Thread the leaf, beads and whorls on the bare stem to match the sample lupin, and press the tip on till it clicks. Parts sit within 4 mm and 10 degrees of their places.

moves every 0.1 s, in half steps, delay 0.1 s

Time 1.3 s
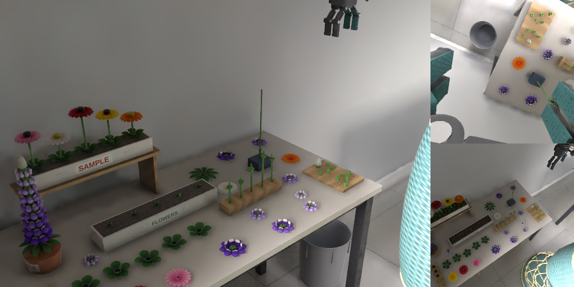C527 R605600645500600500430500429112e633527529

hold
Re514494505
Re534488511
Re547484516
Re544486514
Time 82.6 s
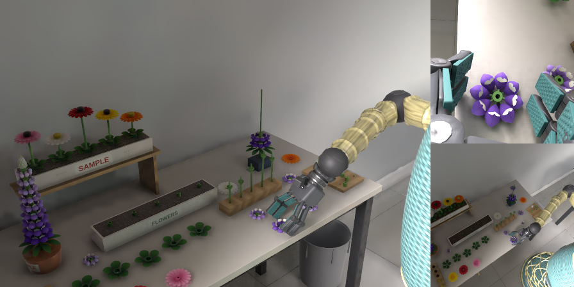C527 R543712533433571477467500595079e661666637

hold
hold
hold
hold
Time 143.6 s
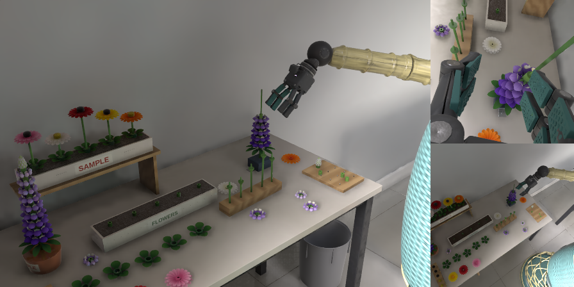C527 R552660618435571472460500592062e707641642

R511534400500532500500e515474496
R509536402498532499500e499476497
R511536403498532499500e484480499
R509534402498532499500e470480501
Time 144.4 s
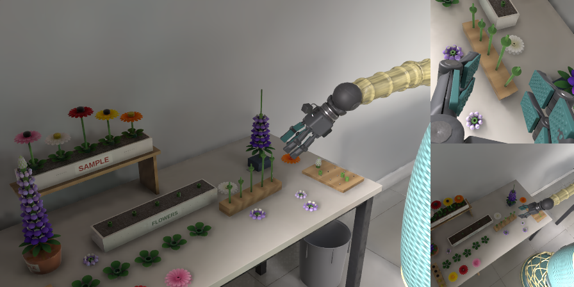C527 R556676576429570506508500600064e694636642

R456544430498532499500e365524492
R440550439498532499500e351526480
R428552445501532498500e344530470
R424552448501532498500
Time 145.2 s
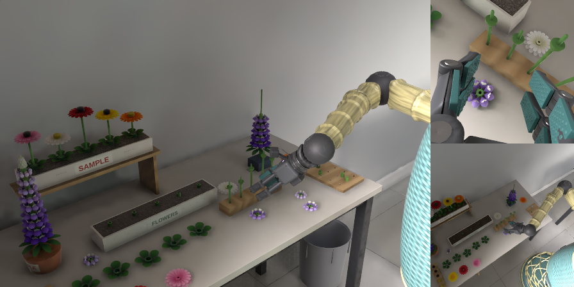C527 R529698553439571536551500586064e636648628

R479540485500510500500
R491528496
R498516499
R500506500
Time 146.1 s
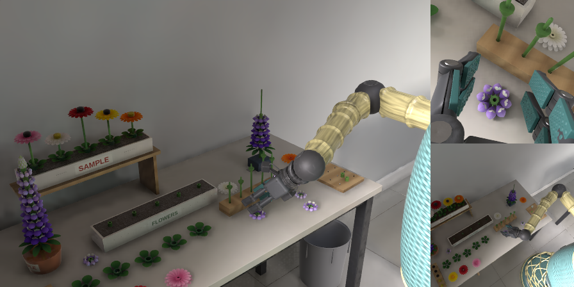C527 R526705551441571538554500584064e631653625

R500512500
R500516500500502500500
R500520500
R500522500
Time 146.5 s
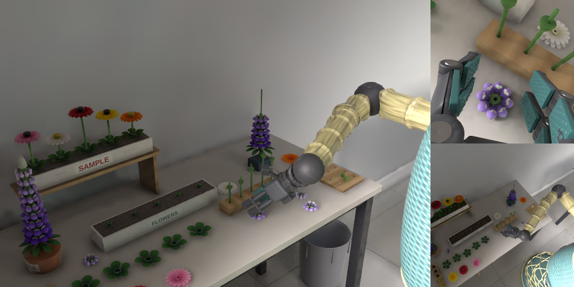C527 R526708551441571539555500583064e630655625

R500520500
R500514500
R501510498
R501506498
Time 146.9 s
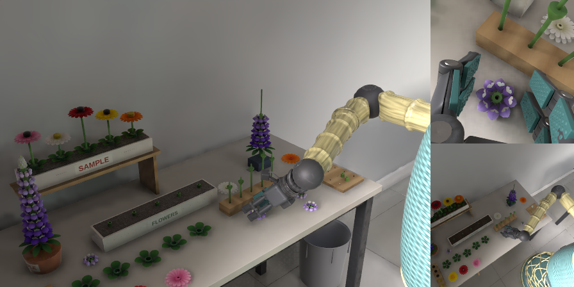C527 R526712551441571539555500583064e630657625

hold
hold
R500500500500500500486
hold
hold
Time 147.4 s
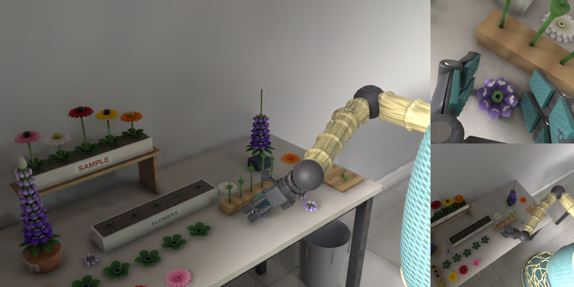C527 R526712551441571539555500583058e630657625

hold
hold
hold
hold
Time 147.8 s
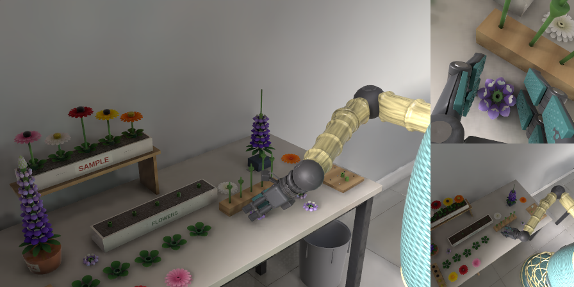C527 R526712551441571539555500583051e630657625

hold
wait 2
R500494500
R500484500
R499464502e502486501
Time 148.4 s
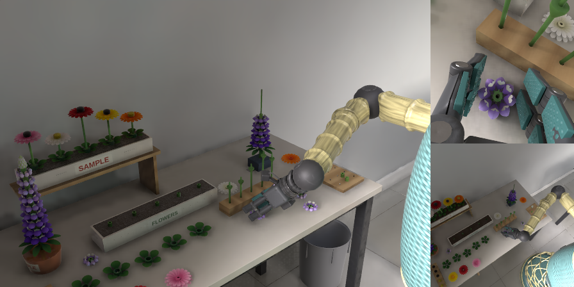C527 R526711551441571539555500583050e630656625

R498446503500498500500
R498424506500494500500
R497410508500492500500
R498400510500492500500
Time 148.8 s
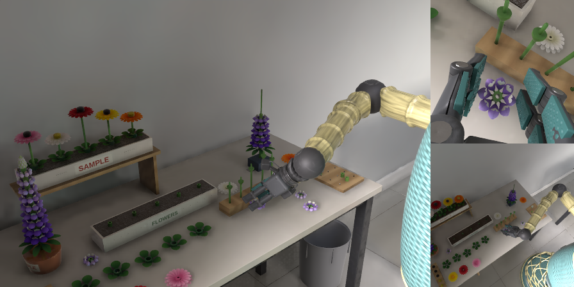C527 R526698552440571537553500585050e633647626

R497400515500490500500
R499406526500486500500e542452520
R501414537500482500500
R506424555500478500500
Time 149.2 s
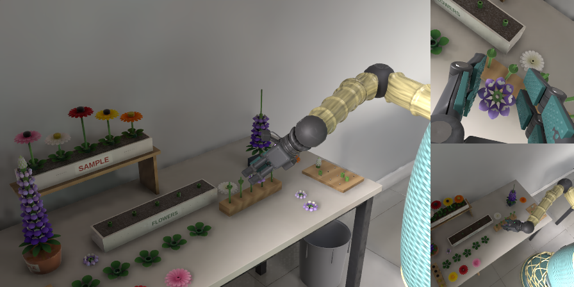C527 R526677556437571531545500589050e641636630

R508432569502476501500
R511438578499474502500
R514440582499472502500e599494529
R512440584500472500500e592498525
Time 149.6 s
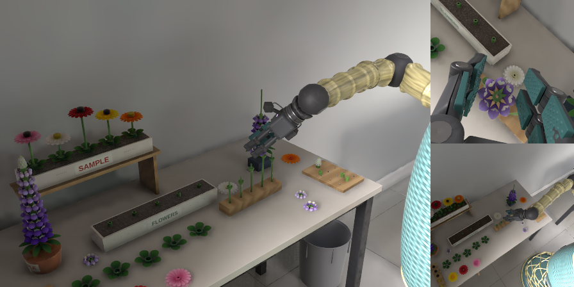C527 R528662571432571519527500596050e661631637

R512440584500472500500
R512440581500472500500
R514442582500472500500
R512442584499472502500e555508509
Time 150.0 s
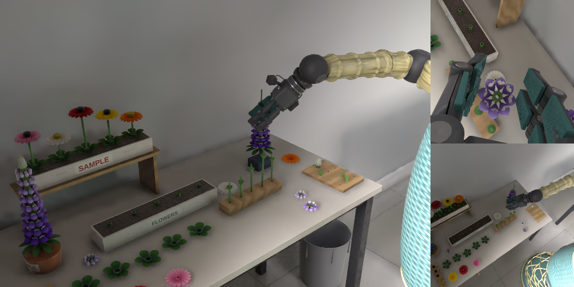C527 R530649589430571505506500600050e677630640

R512442584499472502500e541516507
R512444581502472501500
R512446581502474501500
R511458578500480500500
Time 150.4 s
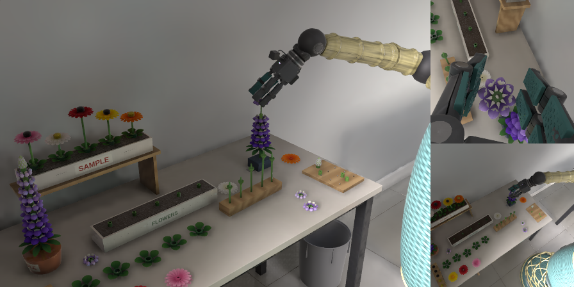C527 R533636607430571490485500599050e685632642

R513474577500484500500
R509490567
R507504556502496501500
R504512537
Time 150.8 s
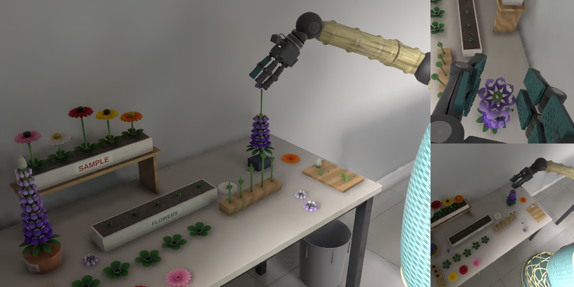C527 R536631623431571482475500597050e687634642

R502514521
R500510507
R499506502
R500504500
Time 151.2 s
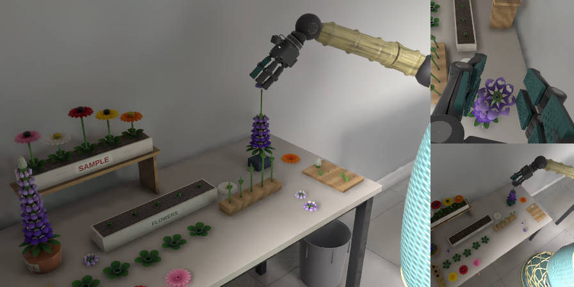C527 R536634628431570482475500597050e688636642

R500502500
hold
hold
R496502499
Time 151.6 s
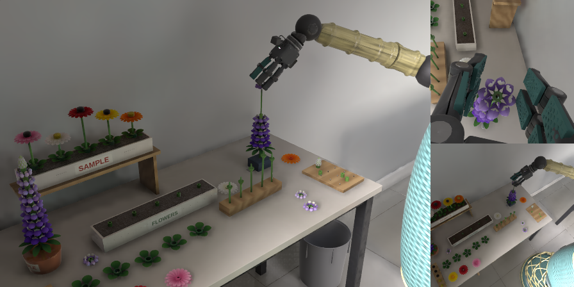C527 R536634628431570482475500597050e688636642

R496504499
R497506501
R498504499e497506501
R500504500e497508501
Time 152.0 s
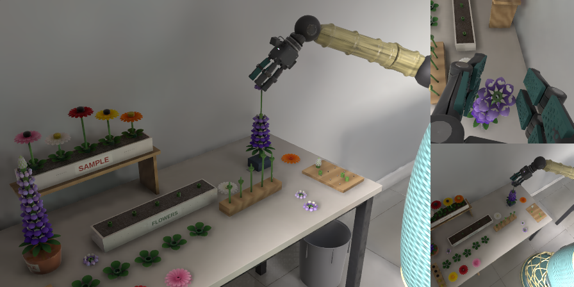C527 R536635628431570482475500597050e687637642

R498504499e497508501
R498504499
R499504497
R501504498
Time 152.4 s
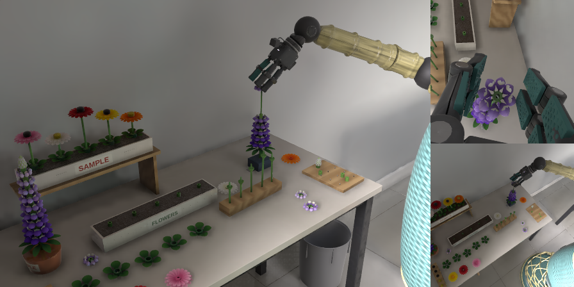C527 R535636628431570482475500597050e687638642

R500502500
hold
hold
R500504500
R500510500
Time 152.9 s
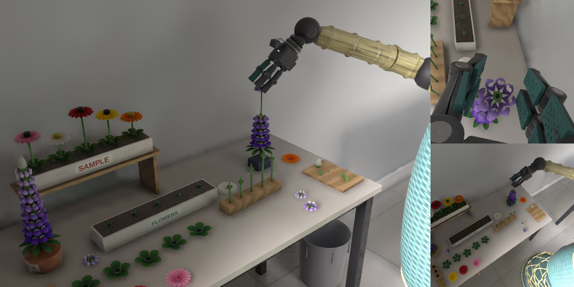C527 R535637628431570482475500597050e688638642

R501522498
R499534497
R500544500
R500552500
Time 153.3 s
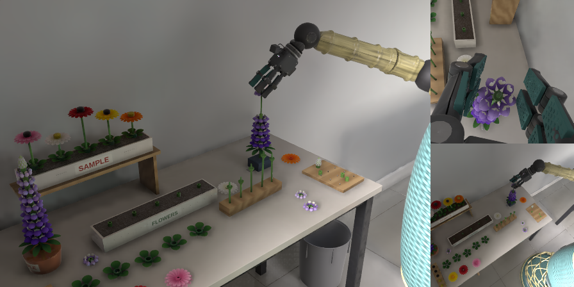C527 R536644628431570482475500597050e689642643

R500554500
R500550500
R499542497
R499534497
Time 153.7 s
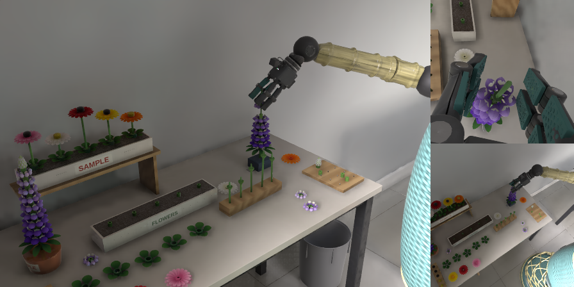C527 R536655628431570482475500597050e691647643

R500522500
R500512500498500499514
hold
hold
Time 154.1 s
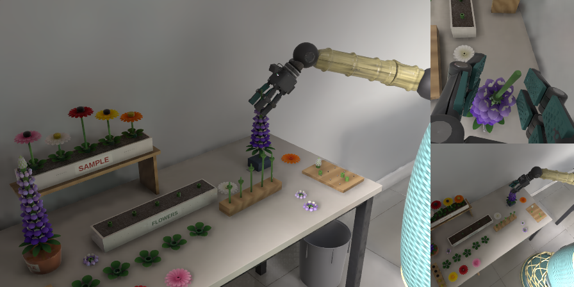C527 R536658628431571482475500597064e691648643

R498500499
hold
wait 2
R507496500e507504500
R515490503e512500501
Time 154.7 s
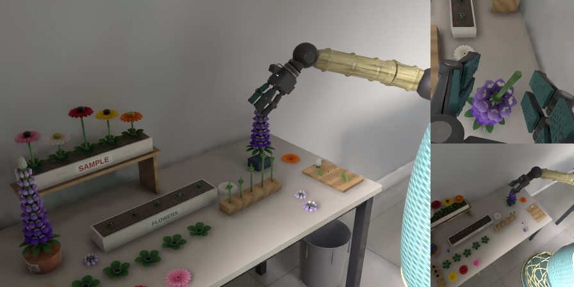C527 R536658628431571482475500597064e691648643

R530480506e526496501
R546472507500498500500e539494500
R563470504500492500500e552498499
R574476498500486500462
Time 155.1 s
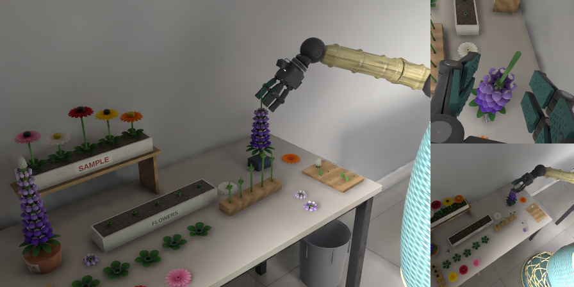C527 R546652629432570481473500596064e699648643

R581496488500478500500
R582516476500470500500
R579536467500466500500
R575552462500464500500
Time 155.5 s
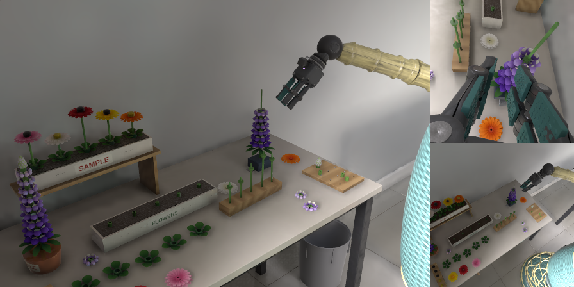C527 R563655625437570468454499589026e714652642

R573560458498462499500e544548489
R572566455499462497500e542550488
R572566455501462498500
R572566455500462500500
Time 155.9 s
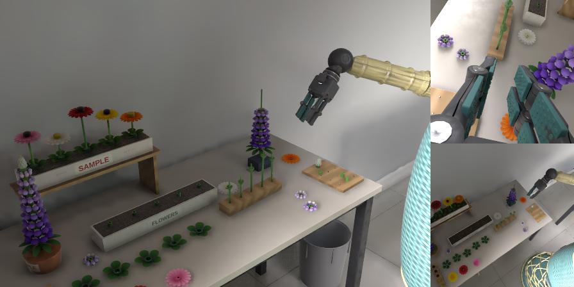C527 R579669616448571453432499573026e724662639

R571566457498462499500
R571568457498462499500
R571568454498462499500
R570566456499464497500e530536484
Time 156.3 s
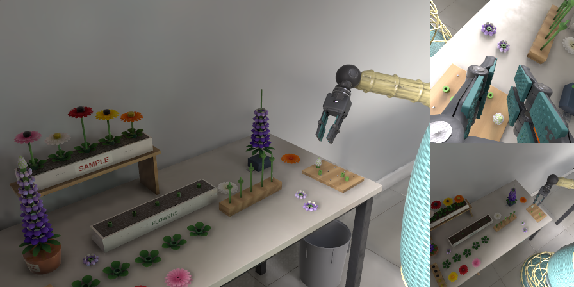C527 R595683607462570440415499553026e733669636

R563564461501468498500
R550562469500472500500
R535554478498480499500
R518544488499488497500
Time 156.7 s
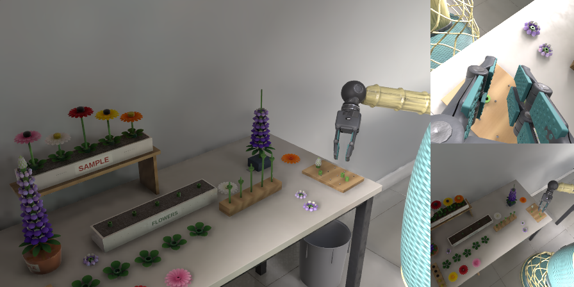C527 R606696600475571434406499535026e739675633

R506528495
R502516497
R500508500500500500500
hold
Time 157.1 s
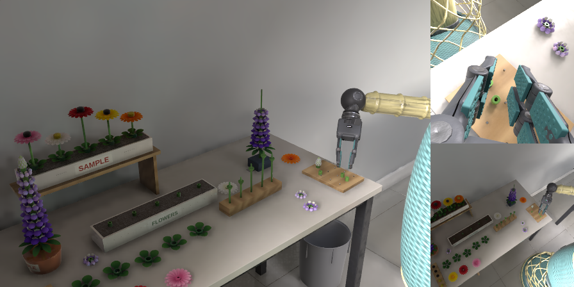C527 R607701600477571433405500533026e739676632

hold
hold
R498502499500500500492
R498508499
R498516499
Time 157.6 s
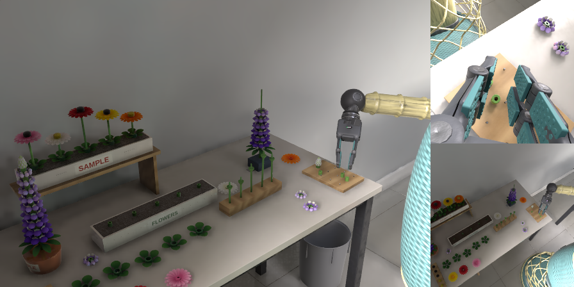C527 R607701600477571433405500533018e739677632

R497522501
R497524501
R500520500
R501514498
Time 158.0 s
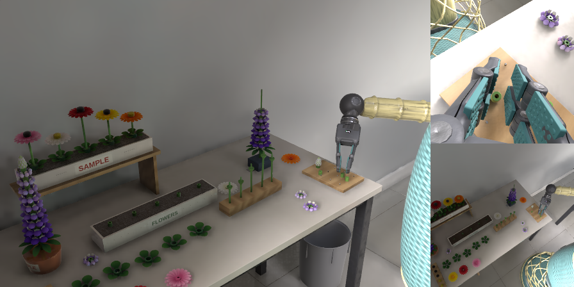C527 R607706600477571433405500533018e739678632

R498508499
R498504499
hold
R501500498500500500491
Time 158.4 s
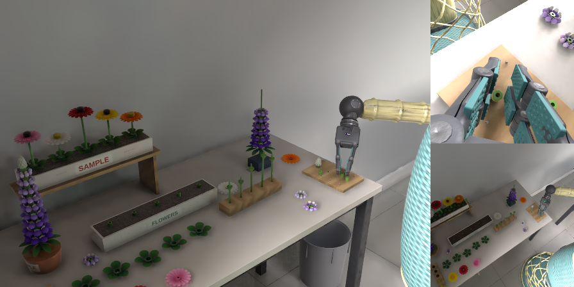C527 R606707600477571433405500533018e739679632

hold
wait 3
R500498500500500500497
hold
hold
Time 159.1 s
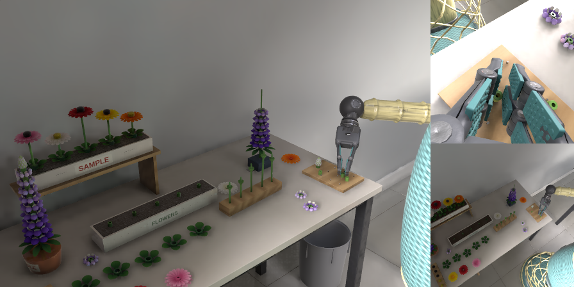C527 R607707600477570433405500533012e739679632

R498500499
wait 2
R500492500
R497482501e496498502
R488466504500504500500e492496504
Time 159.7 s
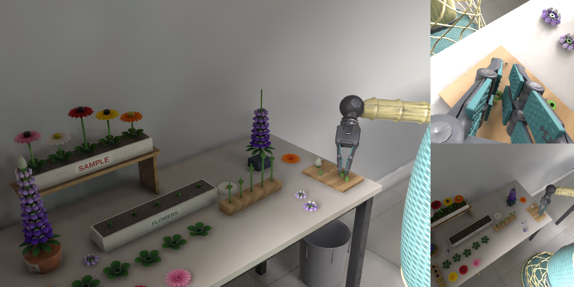C527 R606705600477571433405500533012e739678632

R478450507500510500500
R464432514500518500500
R449424521500522500500
R437420524500526500500
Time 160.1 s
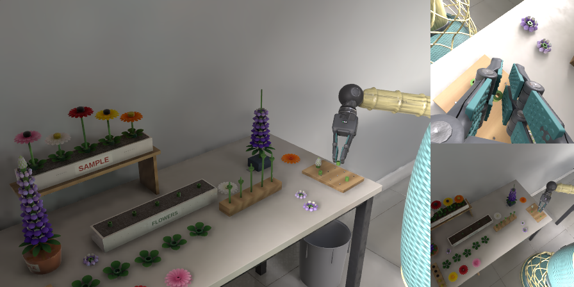C527 R599692603469570436410500544012e735673635

R433420527500530500500e459470518
R431418525500532500500e457472516
R433418527502532501500
R433420527502530501500
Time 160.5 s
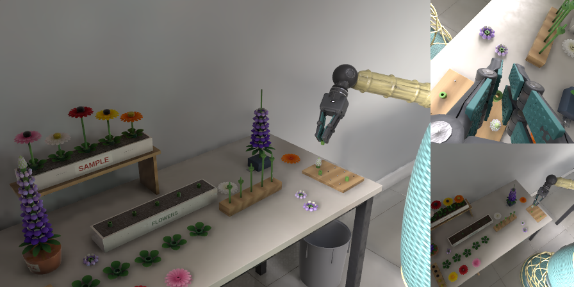C527 R584674609456571445422500563012e725666638

R433420527500530500500
R430420527500532500500
R430420527502532501500
R433418527502532501500e452452510
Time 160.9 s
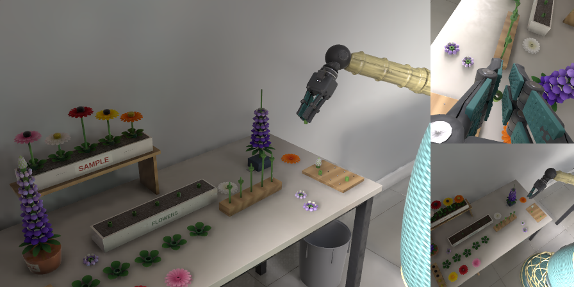C527 R570657615445571456438500579012e715655641

R432418528500532500500
R431420530500532500500
R429422529502532501500
R427430528502530501500
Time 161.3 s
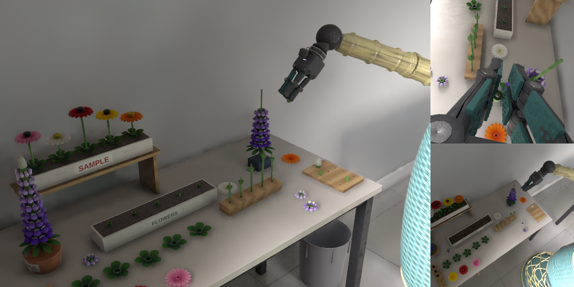C527 R555639621436571470458500591012e703642643

R426442529502528501500
R432464528502524501500e448468498
R442484523502516501500
R459502518499508502500
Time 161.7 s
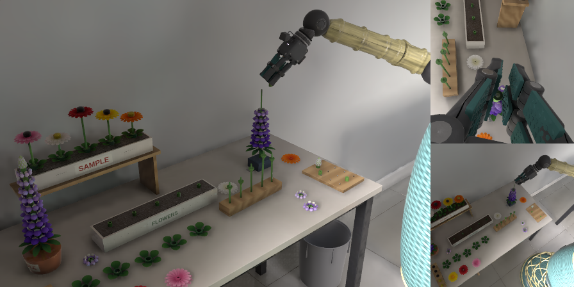C527 R540630626432571481473500596012e691634642

R475512512
R488514506502502501500
R496508502
hold
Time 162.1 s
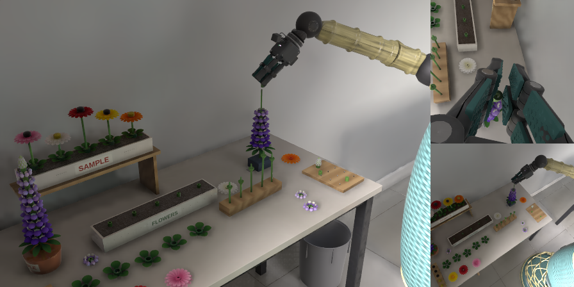C527 R537633628432571482475500597012e688635642

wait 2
R497502501
R493506500
R496508499
R498508499
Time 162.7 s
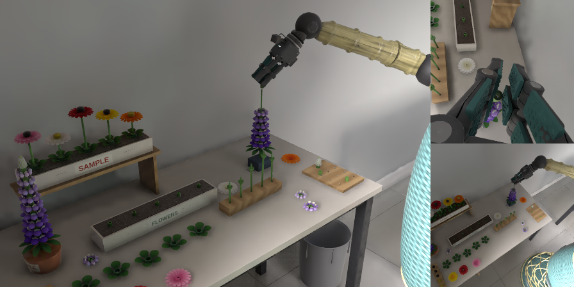C527 R536634628431571482475500597012e688635642

R500508500
R500508500
R498506499
hold
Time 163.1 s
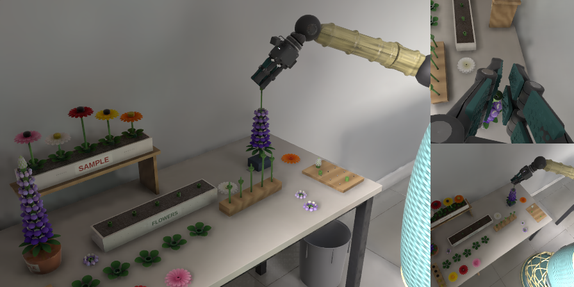C527 R536635628431571482475500597012e688636642

hold
R501506498
R501516498
R500528500
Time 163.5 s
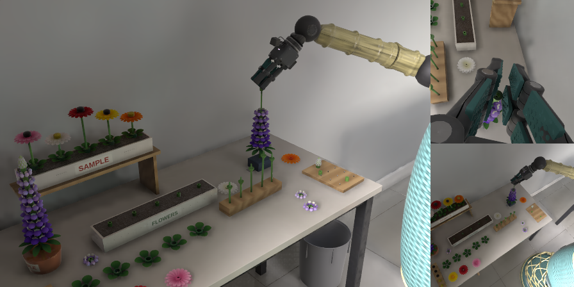C527 R536636628431571482475500597012e688637642

R500540500
R500552500
R500556500e506532502
R500550500e506534502
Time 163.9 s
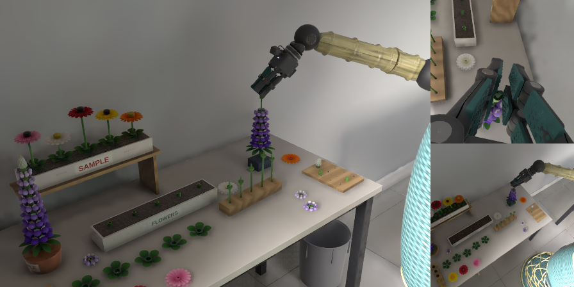C527 R536646628431571482475500597012e690642643

R498540499
R499524497
R501514498500500500510
R500504500
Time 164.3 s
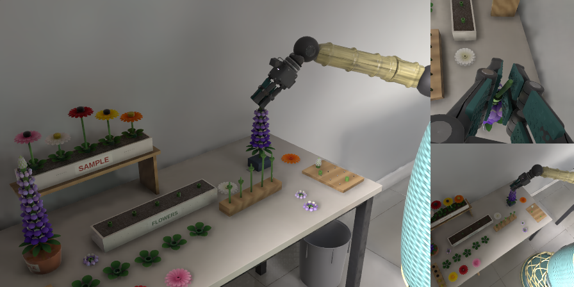C527 R536653628431571482475500597012e691646643

hold
hold
hold
hold
R506496502
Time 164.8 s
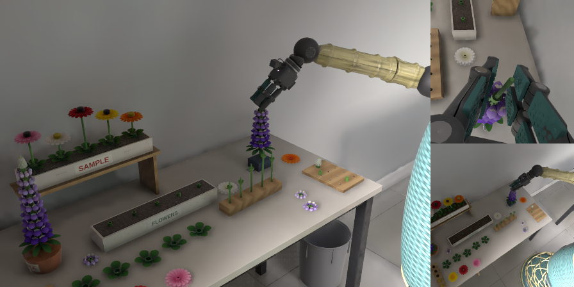C527 R536654628431570482475500597022e691646643

R515492503
R531482507
R549476510
R561480503500498500500
